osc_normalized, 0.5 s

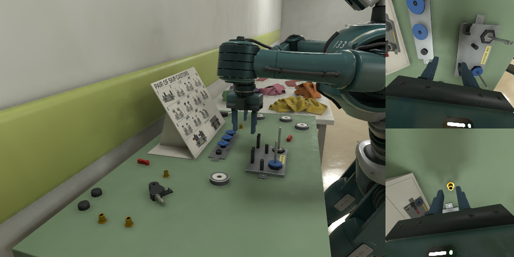R 451 -259 901, 0 -1 -100, -100 -1 0, 30. L 380 35 957, 0 0 -100, -99 17 0, 53. Base. Camera 213 946 1290, 34 -88 -34, -94 -35 -4

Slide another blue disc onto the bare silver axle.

[0.000, 0.000, 0.000, 0.000, 0.000, 0.000, 0.45, 0.476, -0.292, -0.238, 0.000, 0.000, 0.000, 0.04, 0.000, 0.000, 0.000]
